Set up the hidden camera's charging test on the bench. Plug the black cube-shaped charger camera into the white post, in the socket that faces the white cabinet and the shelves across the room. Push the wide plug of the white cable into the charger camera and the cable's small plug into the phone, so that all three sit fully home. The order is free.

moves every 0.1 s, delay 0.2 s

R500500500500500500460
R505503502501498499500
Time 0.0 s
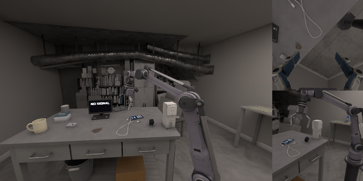C510 R477556406479598501566515427106

R512507506503495498500
R521513511505491497500
R528517514507488495500
R532519516508486494500
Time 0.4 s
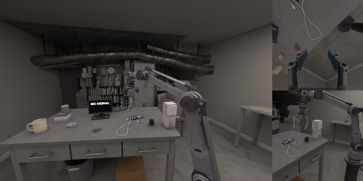C510 R480558408481598503570516431065

R533520517508485494500
R533520517508485494500
R533519516508486494500
R532519516508486494500
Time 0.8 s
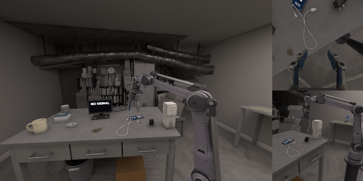C510 R494567415487599511584517449066

R532519517508486494500
R532519517508486494500
R533520516508486494500
R533520516508486494500
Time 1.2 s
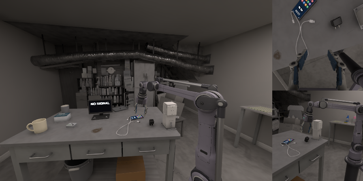C510 R508575422492598520594514470066

R532519516508486495500
R532519516508485494500
R532519517508485494500
R528517515507488495500
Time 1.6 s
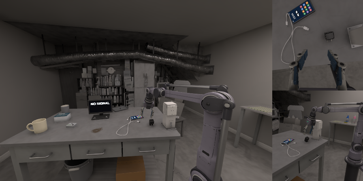C510 R522584430494595531599509493066

R522513511505490496500
R516509508504493497500
R510506505503496498500
R505503503502498499500
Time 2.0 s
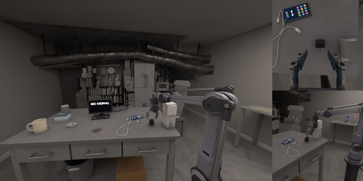C510 R533591435494592538599502511066

R502501501
hold
hold
hold
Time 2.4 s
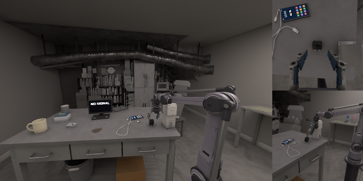C510 R535592437494591540599500514066

R499506505
R498514511501500500500
R497522517502500500500
R497526518502500500500
R498524515
R499518510501500500500
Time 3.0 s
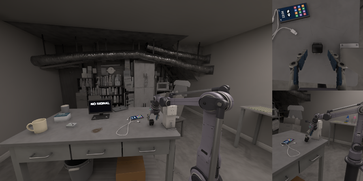C510 R534598441494591542599500514066

R499512506
R499507503
hold
hold
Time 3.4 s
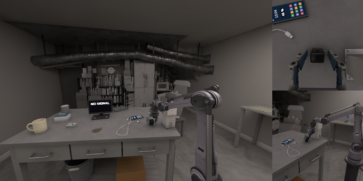C510 R534606446494590543599500514066

hold
R500500500500500500460
R500499500500500500460
R500499500500500500460
R500499500500500500460
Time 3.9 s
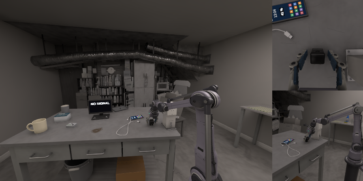C510 R533607446494590543599500514064

R500500500500500500490
R500500500500500500490
R500500500500500500490
R500499500
R500498500
R500498500
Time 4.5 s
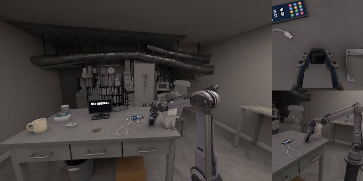C510 R533606446494590543599500514039

R500497500
R500495500
R500493503499500500500
R501489508497500500500
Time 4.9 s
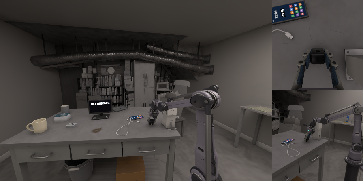C510 R533605446494590543599500514039

R501482516494499499500
R501474525491498498500
R503469529489498498500
R508468529489499499500
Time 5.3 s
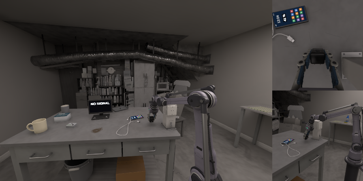C510 R534599451495593537599500515039

R514469524490499499500
R522471519492499499500
R530474515494499499500
R536475511495499499500
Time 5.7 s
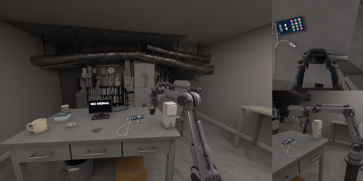C510 R538585462496598521599500517039

R540478508496499499500
R542482506497500499500
R539488505498500499500
R532494503
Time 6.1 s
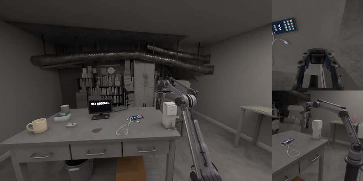C510 R554575467497599514598500518039

R524498501
R516500501
R508501501
R503500500
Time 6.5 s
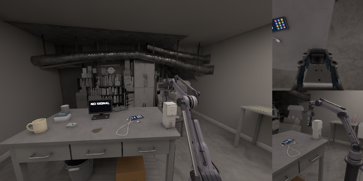C510 R567572468498599512598500518039

hold
R500500500
hold
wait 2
R500499499
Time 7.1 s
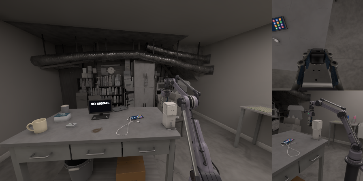C510 R568572468498599512598500518039

R500499497
R500499495501500500500
R500499495
R499499495501500501500
R499499495501500501500
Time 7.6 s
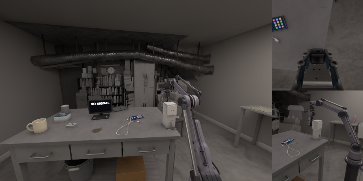C510 R568572467498599513598500518039

R500499495
R501500495501500500500
R501500495
R501500494
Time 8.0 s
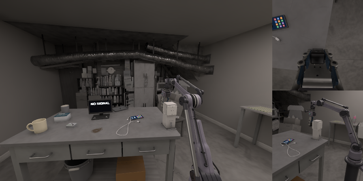C510 R568572465497599514598500518039

R501500494
R501500495
R501499495
R501499494
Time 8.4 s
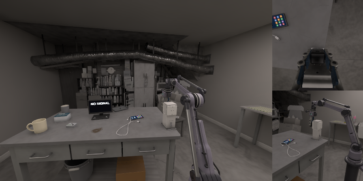C510 R568572462497599515598500518039

R501500494
R501500493
R501500492
R502500492
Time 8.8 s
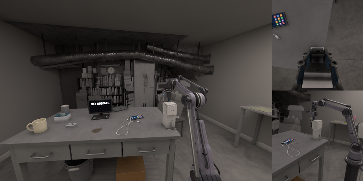C510 R569572460497599516598500518039

R500500500500500500500
R500500501499500500500
hold
hold
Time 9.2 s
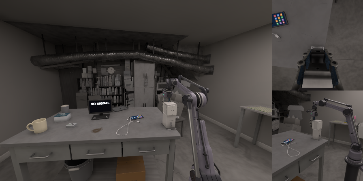C510 R569572460497599516598500518039

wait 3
R501500499499500500500
R501500497
R501500495
R502500492
R502500490
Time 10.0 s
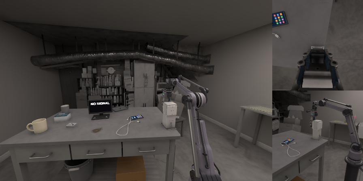C510 R569572459497599515598500518039

R502500489
R503500487
R503500487
R503500486
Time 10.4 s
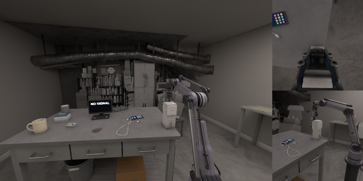C510 R569572458497599517598500518039

R500499499500500500500
hold
hold
hold
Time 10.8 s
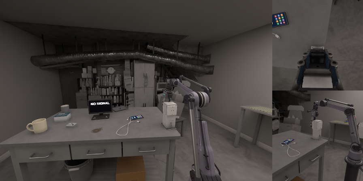C510 R569572458496598519598500518039

hold
hold
R500499499499500500515
hold
R500500500
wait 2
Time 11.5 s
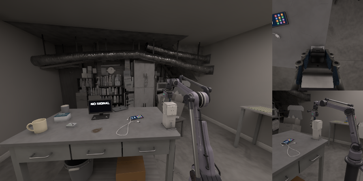C510 R569571458496598518598501518054

hold
R498496513
R493493525
R481493527
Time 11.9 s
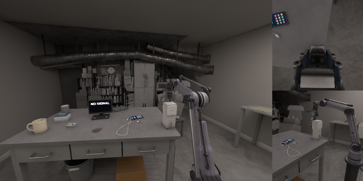C510 R569572458496598518598501518054

R467496521
R454500509
R445505498501498500500
R443511493501492500500
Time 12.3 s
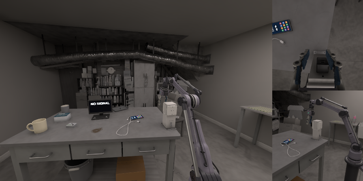C510 R561569468496598517598500518054

R446517491501486500500
R448524491501479501500
R450529490502474501500
R451531490502471501500
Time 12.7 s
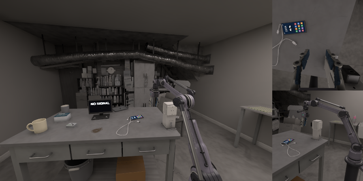C510 R538574466495598518596500529054

R451532490502470501500
R453534492502472501500
R458535493502475501500
R472532497501484500500
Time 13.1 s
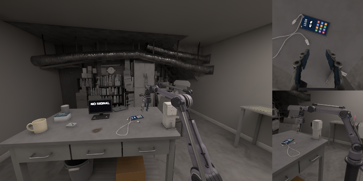C510 R516587461486598517576499565054

R487527501500494500500
R495519503
R498512502
R499506501
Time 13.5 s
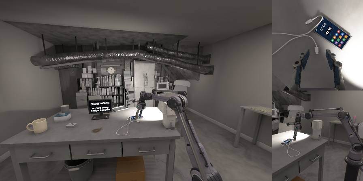C510 R503601460482597515557498582054

hold
hold
hold
hold
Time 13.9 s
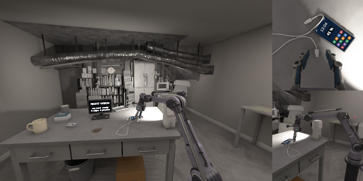C510 R502604460482597515558498582054

R501501500500499500476
R500504500499497500500
R500505500499496499500
R499505499499496499500
R499506498498496500500
R499506499498495500500
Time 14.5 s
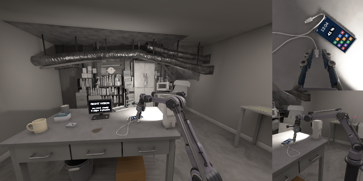C510 R503605461482597513555498584030

R500505500
R500505500
R500505500
R500504500
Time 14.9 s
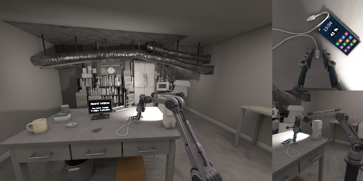C510 R502608460482598510550500587030

R500504500
R500505500
R500505500
R500500500
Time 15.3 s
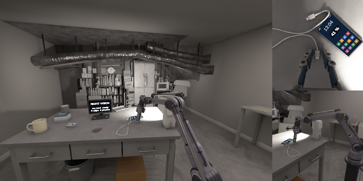C510 R502610460482598510550500587030

hold
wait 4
R500500500500500500470
hold
hold
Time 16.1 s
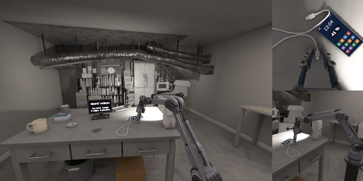C510 R502610460482598510550500587030

hold
hold
hold
R500491500
R501481500
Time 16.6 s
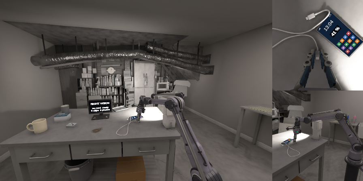C510 R502610460482598510550500587014

R510472502500504500500
R521466505500510500500
R530466507500515500500
R535469508500518500500
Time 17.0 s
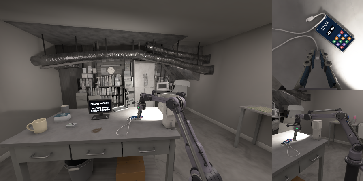C510 R505601461482598511553500585014

R537471509500519500500
R538471509500519500500
R538471509501518500500
R537472508501518499500
